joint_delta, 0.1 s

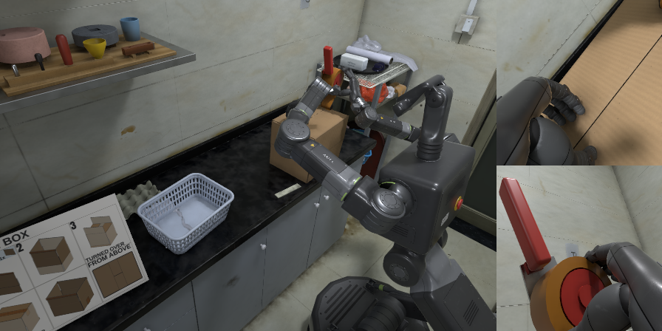R joints 51 57 -37 122 -41 -61 120, 591 -315 368, 100 7 -1, 4 -51 86, 96, tips 19 -9 123, 20 105 123, 3 105 126, -13 102 123, -28 100 105. L joints 115 6 -87 76 73 -76 56, 584 -89 248, 1 -1 -100, -96 29 -1, 42, tips 15 -21 124, 21 -78 125, 4 -77 125, -12 -79 122, -28 -80 109. Torso joints 182. Base. Camera -160 933 934, 58 -56 -60, -69 -73 2

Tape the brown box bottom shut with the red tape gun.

R508491490506494503474489t495534501i498477504m502480501r502492501l500501500 L498499498500500500499504t500503501i500500500m500500500l500499500 B500500500
